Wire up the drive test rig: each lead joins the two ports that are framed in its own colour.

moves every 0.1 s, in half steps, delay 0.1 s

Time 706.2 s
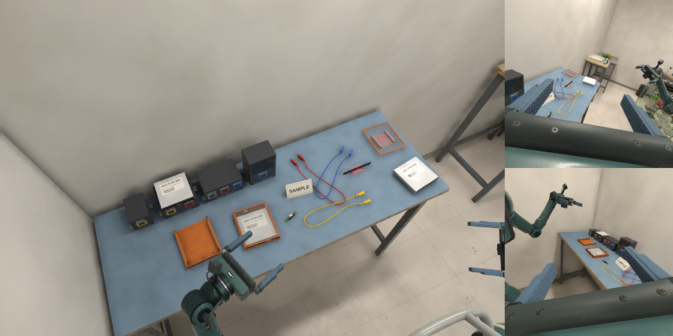C556 R638722331401507515511463592110e700769268 L501709326575507566567496425110e476769253

hold
R500494500 L500494500
R500482500e500482500 L500484500e500482500
R500472500e499470498 L500472500e502472499
R500472500e498470497 L500472500e502470499
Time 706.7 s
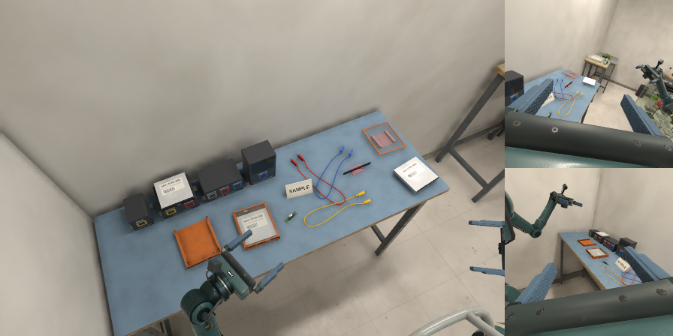C556 R638718331401507515511463592110e700765268 L501705326575507566567496425110e476765253

R500486500e499484498 L500486500e502484499
hold
hold
hold
hold
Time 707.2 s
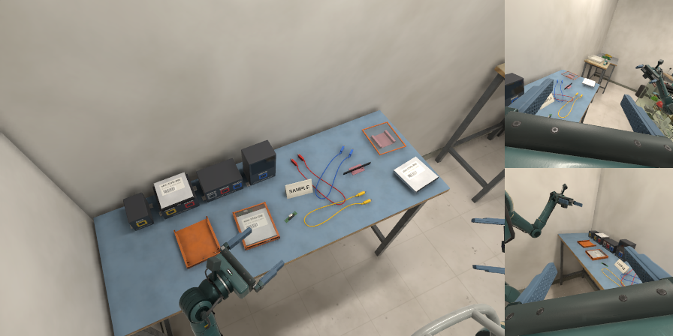C556 R638717331401507515511463592110e700764268 L501704326575507566567496425110e476763253

B502499500
B508497502
B519494505
B532490508
B543486510
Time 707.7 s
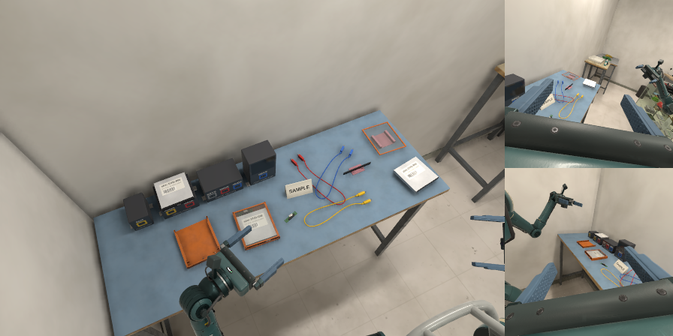C556 R637717336401507514510463592110e700763276 L500703330574507567567496426110e476763258

B552482513
B558480515
B562479516
B564479515
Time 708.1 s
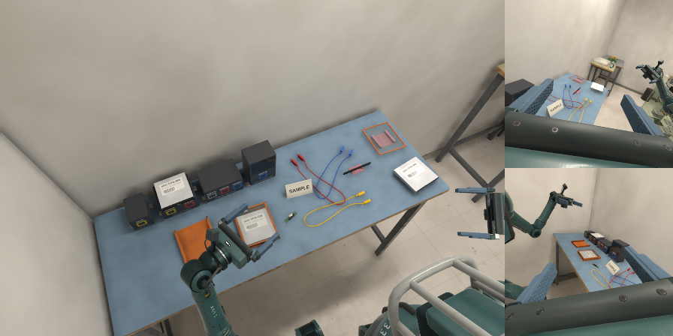C556 R634717361401507510507463593110e699763306 L498704350571508570570496429110e476763279

B563480515
B560481515
B556482514
B548484512
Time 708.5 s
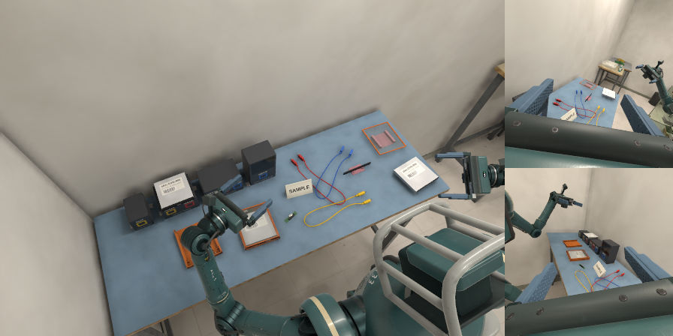C556 R629717391400507506502463593110e696763337 L493704374568508573573496432110e475763300

B539487510
B528490507
B516494504
hold
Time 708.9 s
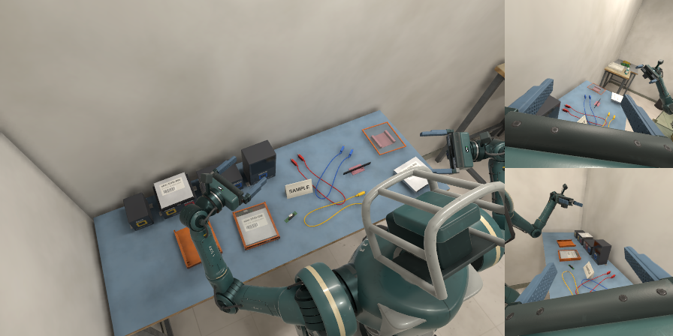C556 R625717408400507503500463593110e694763353 L490704387566508574575496434110e474763311

hold
hold
hold
hold
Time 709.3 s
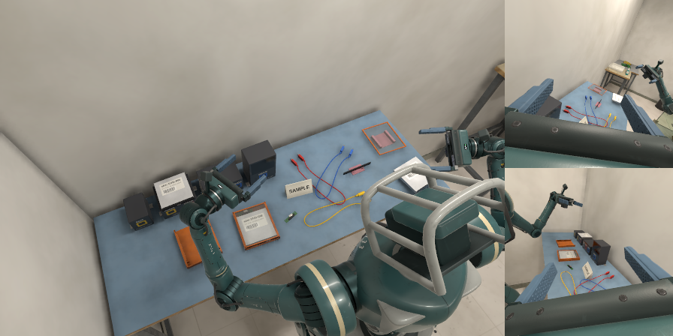C556 R625717408400507503500463593110e694763353 L490704387566507575575496434110e474763311

hold
hold
L521514503498502504460
L544532504496506508460
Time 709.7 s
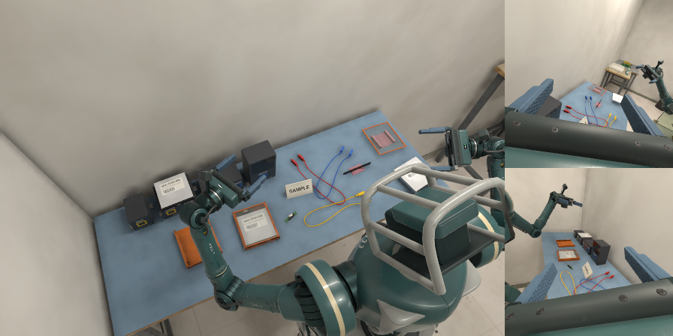C556 R625717408400507503500463593110e694763353 L491705387566509574575496434108e474764311

L569548506492508513460
L585558508490510514460
L593564509488512515460
L593566509490512517460e522520504
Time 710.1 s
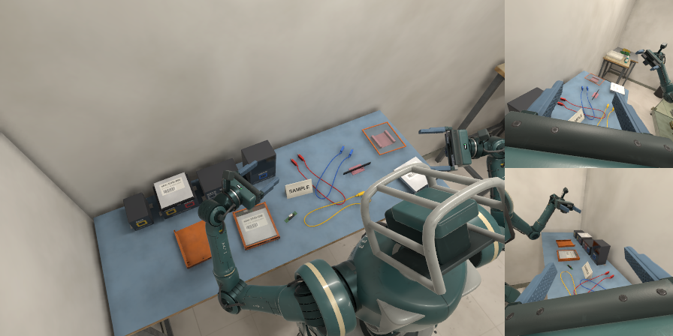C556 R625717408400507503500463593110e694763353 L508716389570520569570499429072e477768310

L595568508490512517460e523518509
L592566508490512517466e521516510
L592566508490512517500
L593566509490512517500
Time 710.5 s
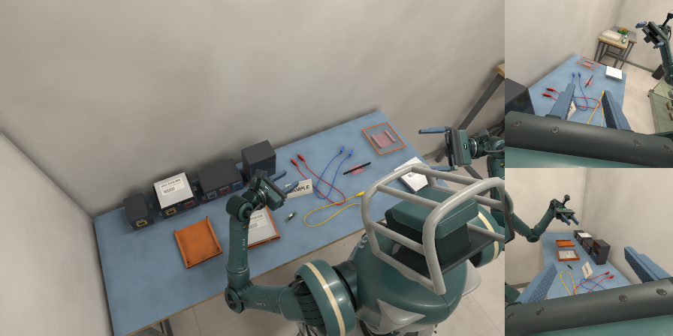C556 R625717408400507503500463593110e694763353 L527730391572533560564501423036e482771312

L595566508490512517500
L592566508488512518500
L592564508490512517500e531512535
L592564508490512517500e538512539
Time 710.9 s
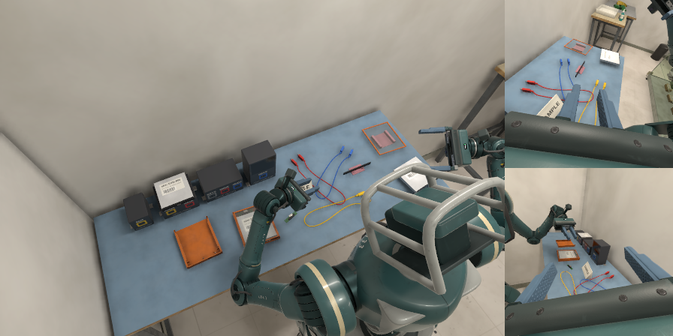C556 R625717408400507503500463593110e694763353 L546744393572547551557502418029e487773317

L592566508490512517500
L592566508488510518500
L592566508490510517500
L592564508490512517500
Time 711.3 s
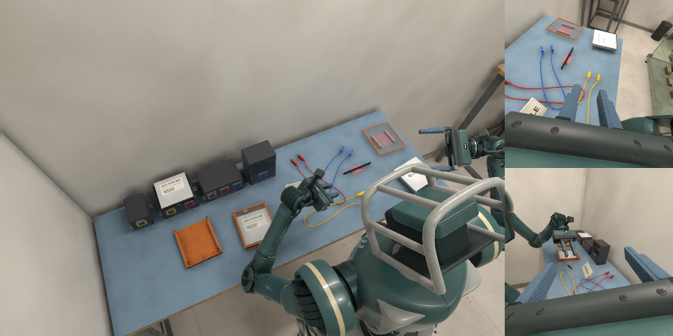C556 R625717408400507503500463593110e694763353 L566758395569559541550502413029e495775326

L589564507488512515500
L582560507488510515500e555504538
L567548506492508513500e549504530
L548532504495506511500
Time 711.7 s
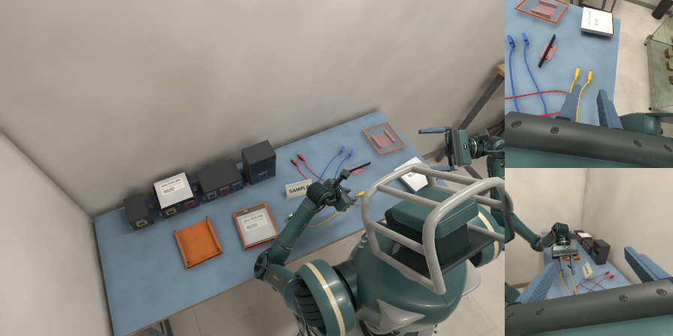C556 R626717408400507503500463593110e694763353 L583771397565569531543500410029e506776334

L523516502
hold
hold
hold
L500500500
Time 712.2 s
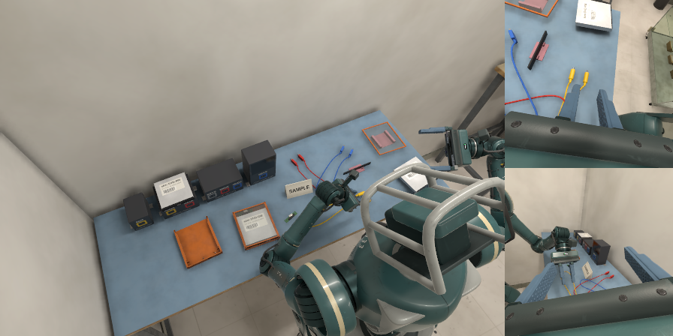C556 R625717408400507503500463593110e694763353 L586773397564571530542500409029e508775335

L503504501
L513520508
L526540514
L541560521
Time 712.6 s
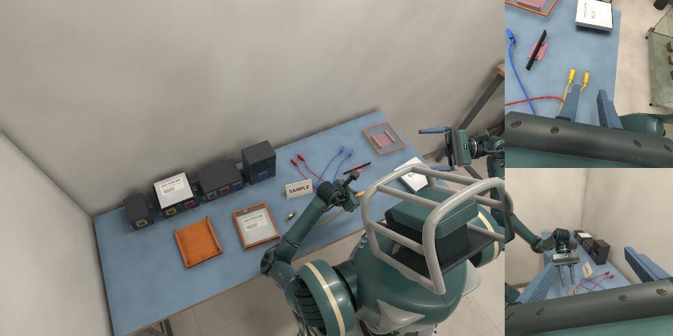C556 R625717408400507503500463593110e694763353 L588777399564571530542500409029e510776335

L550572527499502498500
L544566526
L534550518
L524538510
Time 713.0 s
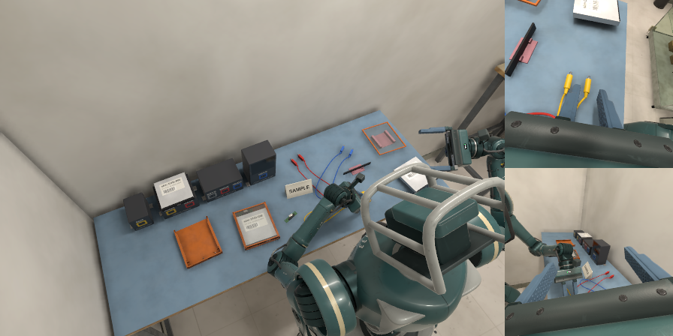C556 R625717408400507503500463593110e694763353 L597790403565571528541499409029e516778335

L518530509
L514526507
L513524505
L509514503
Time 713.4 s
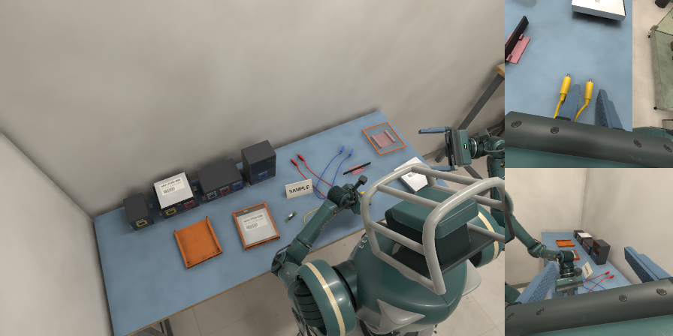C556 R625717408400507503500463593110e694763353 L600796405565571529541499409029e518779335

Le509504496
hold
hold
hold
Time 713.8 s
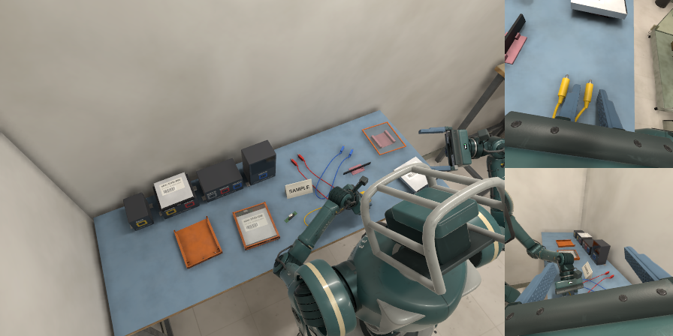C556 R625717408400507503500463593110e694763353 L601796405565571529541499409029e520779334

L498500501500500500472
hold
hold
hold
hold
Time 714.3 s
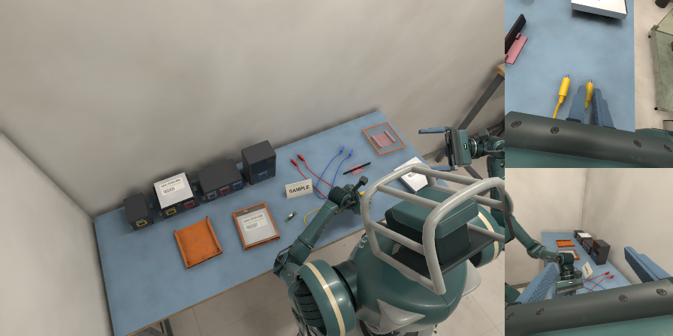C556 R625717408400507503500463593110e694763353 L601796405565571529541499409011e520779334

hold
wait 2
L500474500500498500500
L497446499500496500500
L492416498502492499500
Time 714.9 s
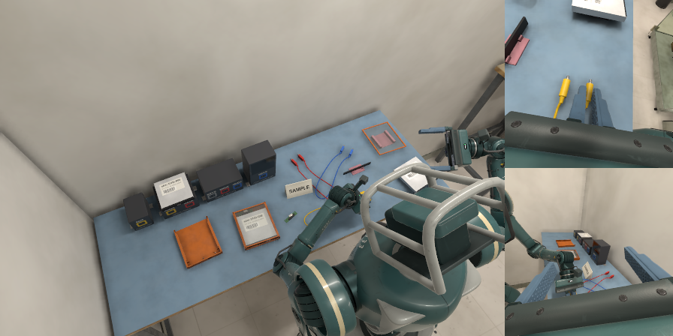C556 R625717408400507503500463593110e694763353 L601791405564571530542500409011e519778336

L482400495502488499500
L473392492503484498500e496486519
L467394491503480498500
L463396489503478498500
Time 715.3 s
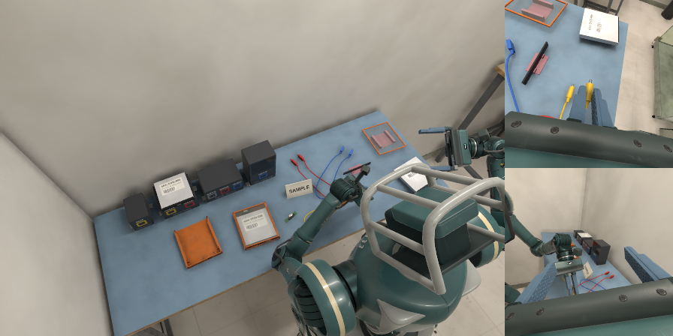C556 R625717408400507503500463593110e694764353 L595770404561569538552501415011e518775340

L458396487503478498500
L450400483502478499500
L443406480502478499500e476466533
L436414476503478498500e445450532
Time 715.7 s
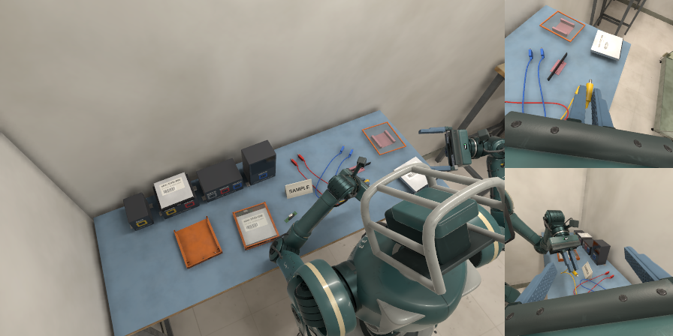C556 R626717408400507503500463593110e694764353 L585749400555567549566502425011e515769346

L427420474503478498500e425440529
L421426472503478498500e412432520
L417430469502480499500e400422509
L414434469502480499500e391412496
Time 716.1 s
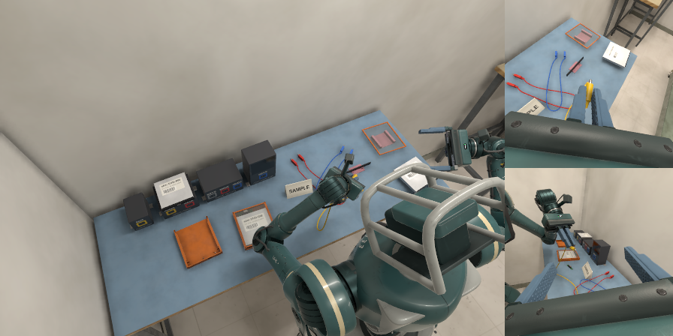C556 R626717408400507503500463593110e694763353 L569733394548565559577503436011e497755350

L412436470502480499500e394408482
L414436469501478497500e403412471
L414434469502478496500e415418461
L413432467503478498500e417420448
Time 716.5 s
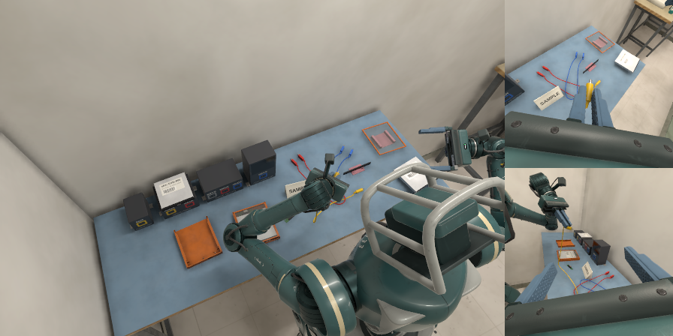C556 R626717408400507503500463593110e694763353 L551719387539563567586502449011e477737345

L413434467502480499500e431432445
L413434467502480499500e438438436
L414436469502478499500e444444432
L414434469503478498500e454446428
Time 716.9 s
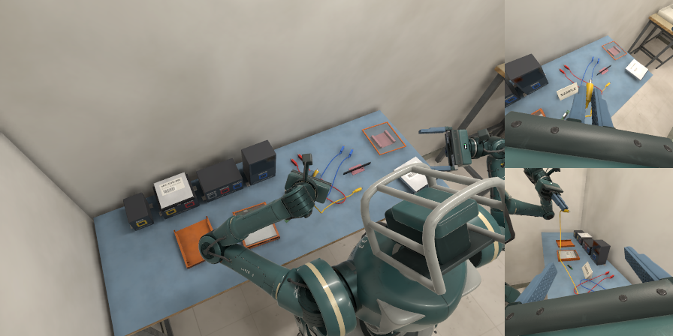C556 R625717408400507503500463593110e694763353 L533705380529561574593502462011e464723332

L411432468503478498500e457448418
L411434468503478498500e464456418
Re501498502 L413434467502478499500e471456418
L416436468502480499500e480460424
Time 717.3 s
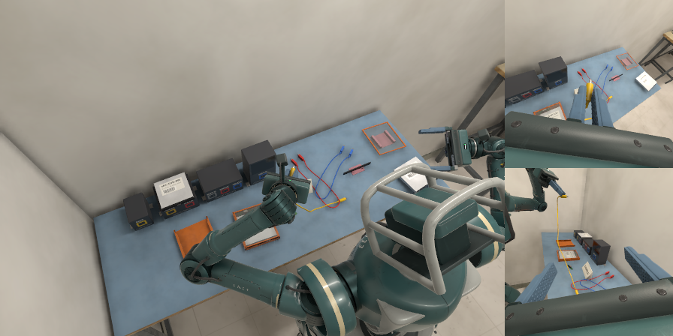C556 R625717408400507503500463593110e694763353 L515691373518559579597500477011e456714315

L419440470503480501500e487468438
L436452476504484499500e495480460
L457468483502488499500e495486467
L478484493e498488479
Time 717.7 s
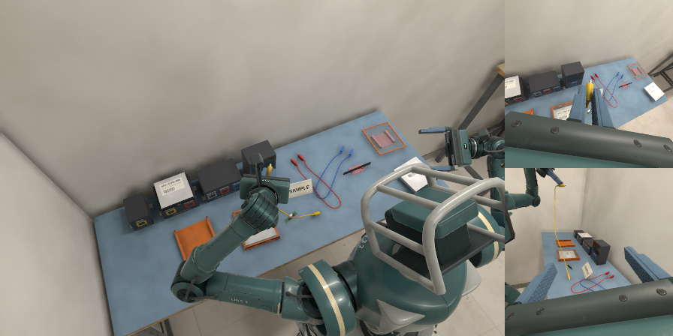C556 R625717408400507503500463593110e694763353 L502681368510557581599500488011e454709305

hold
hold
hold
L500500500
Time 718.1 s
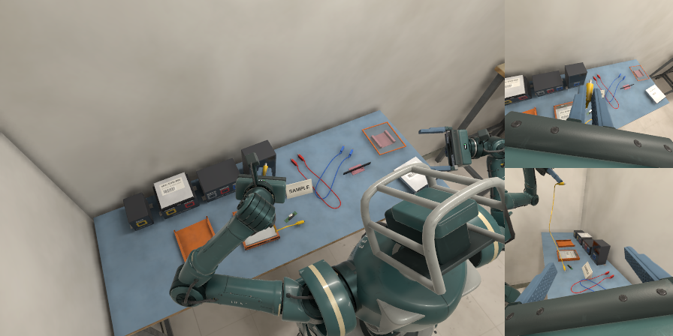C556 R625717408400507503500463593110e694763353 L501680367509557581599500489011e454708304

hold
hold
hold
hold
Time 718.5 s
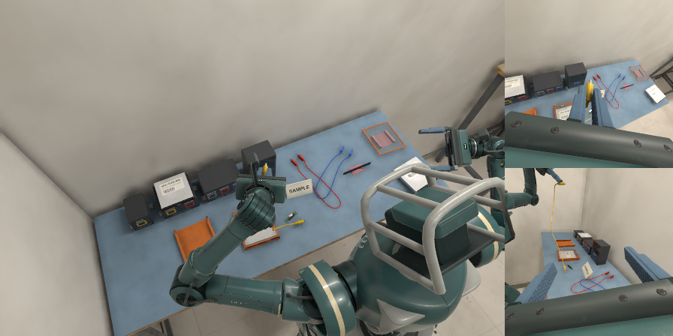C556 R625717408400507503500463593110e694763353 L501680367509557581599500489011e454708304

hold
hold
hold
hold
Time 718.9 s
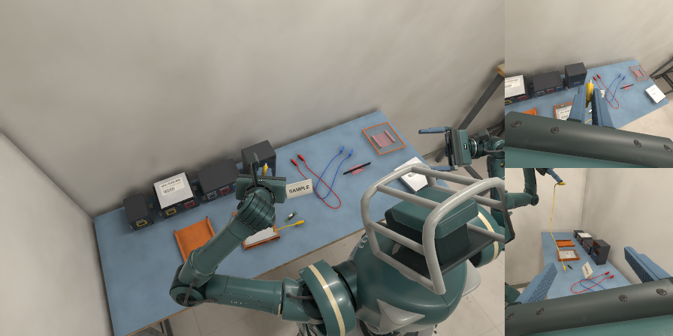C556 R625717408400507503500463593110e694763353 L501680367509557581599500489011e454708304

Re487512509
Re472526519
Re460532527
Re457532529
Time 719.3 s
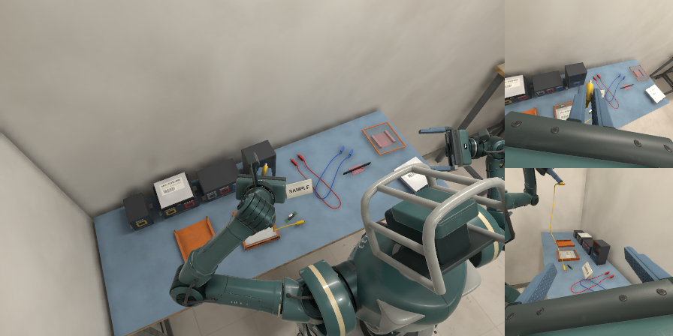C556 R625717408400507503500463593110e690768356 L501680367509557581599500489011e454708304

R499502498500500500460e456530527 L498502501
R486512497500500493460e472518519 L489514505498502501500
R468524492500500486460 L476530511498506501500
R446540488500498476460 L460552515496512501500
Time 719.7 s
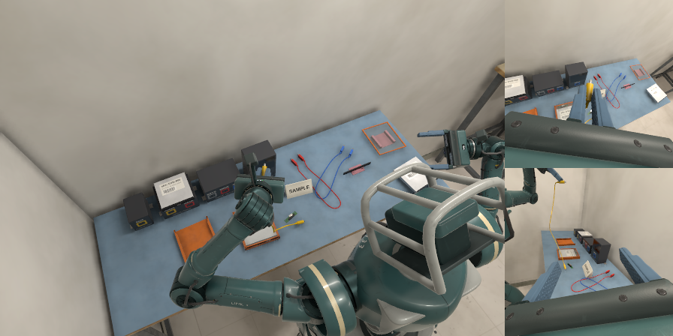C556 R623719407401512503498463593086e684772360 L499683369510558581599500487011e454711301

R431552484499498467460 L446572520494514502500
R423560482500498461460 L439580524492516503500
R423560482500500461460 L437582525492516503500
R423560482500500461467 L437582525492516503500
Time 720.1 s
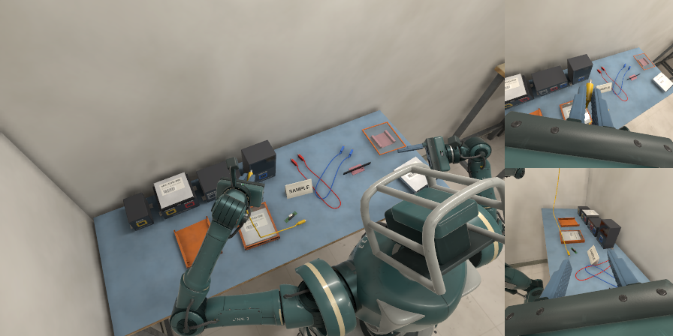C556 R607731404407536502488465593050e689766362 L487699373518563576597501476011e454719285

R423560482500498461500 L437584525492516503500
R423560482501498463500e520432569 L437582525492516503500
R426560483501500463500e482456584 L437584525492516503500
R428558483500500464500e447482593 L441580523492516503500
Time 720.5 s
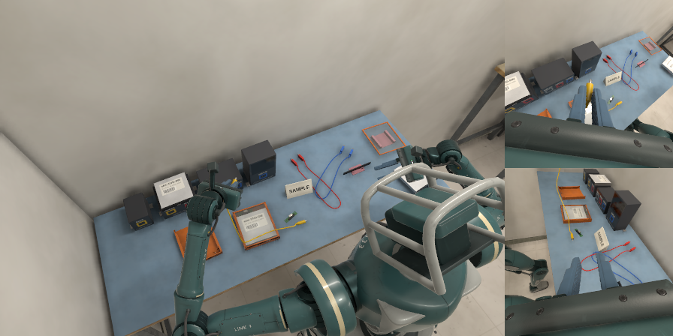C556 R592743399420560501477469592026e691755376 L474716379526567570594501465011e455721278

R428556483500500464500e418496596 L445576522494514502500
R427556484500498461500e397506594 L453564520494512502500
R426556483500498461500e380512583 L466546514497508502500
R424556481500498461500e371512570 L480526506497506502500
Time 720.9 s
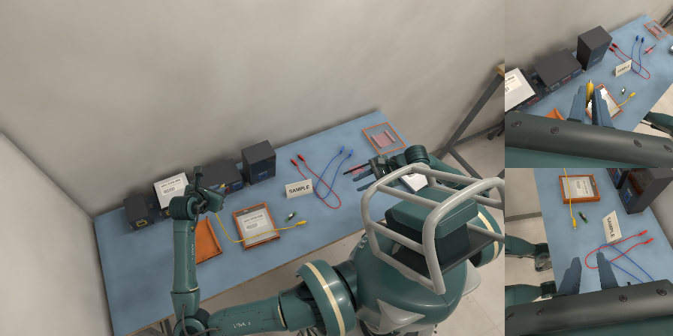C556 R576755396439579500469476592026e671756394 L464729383531570564590500456011e455726281

R426556480500500461500 L492510503
R429554480501498463500e380486547
R429554480500498464500e394460547 L500500500
R429554480500498464500e398442545
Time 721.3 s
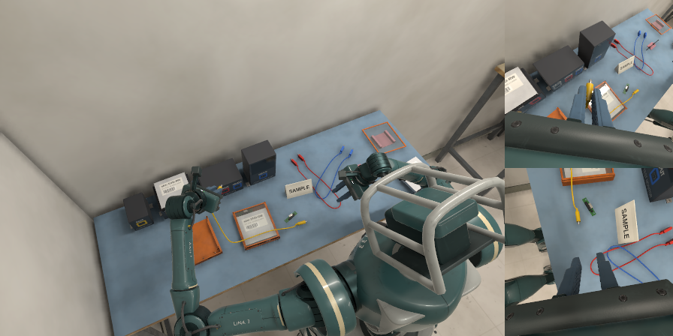C556 R561767392463593500462485591026e646753405 L463730383531571563589500455011e455727283

R427554482500498461500e388442534
R429552480499498462500e385448519
R432550481498498465500e388450506
R443542483500500471500e403460496
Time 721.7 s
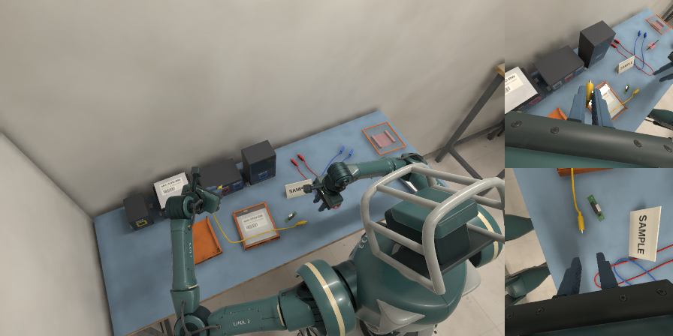C556 R547778388490599499458496591026e622741410 L463730383531571563589500455011e455727283

R459530489501500480500e427478489
R477516494499500488500
R491506497
hold
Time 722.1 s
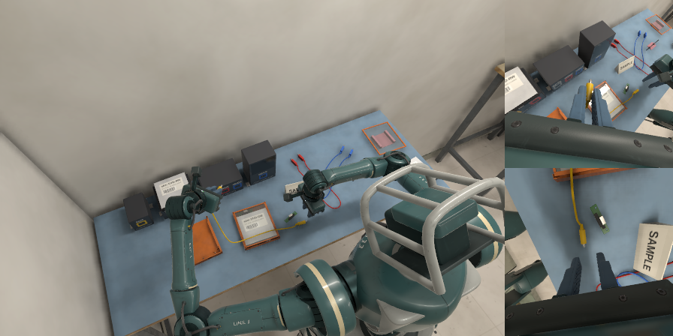C556 R541782387500600500458500591026e611739408 L463730383531571563589500455011e455727282

hold
R495518489500506500500
R491534480500512500500
R493548483501516502500
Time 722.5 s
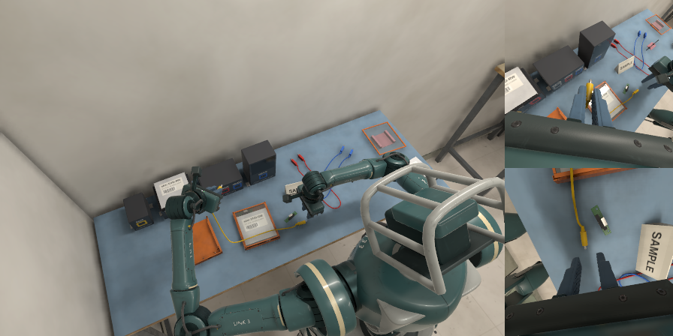C556 R540786384500600500462500593026e611741407 L463730383531571563589500455011e455727282

R496546493501514502500
R500542500500510500500
R498534501
R500530500500504500500
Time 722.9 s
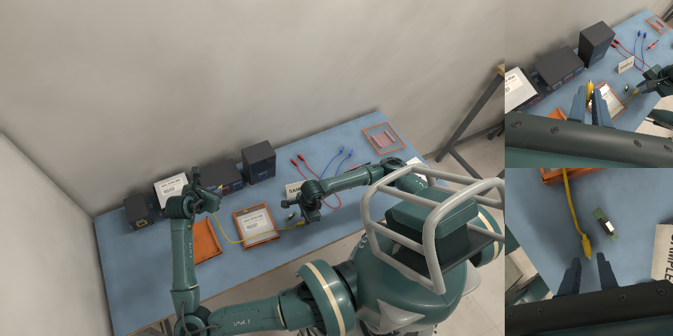C556 R539794384500600500469500595026e611745405 L463730383531571563589500455011e455727283

R500526500
R500516500
hold
hold
